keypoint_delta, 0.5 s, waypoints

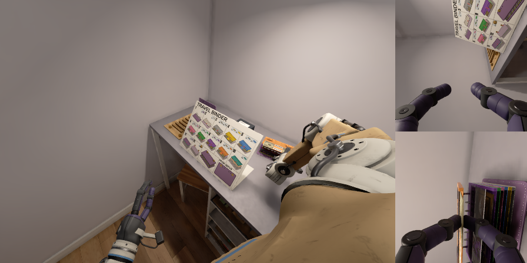R 474 591 545, 61 25 75, -16 97 -19, 0, tips 0 -5 145, 0 6 146. L -151 440 253, 14 0 99, 0 100 0, 25, tips 0 21 146, 0 -21 147. Base. Head -40 39. Camera 669, 0 63 78, 100 0 0

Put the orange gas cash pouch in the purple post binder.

R502502502497516497495516495t500528480i500460467 L499499500501496501501505501t500500499i500499499 B499500500 E501500
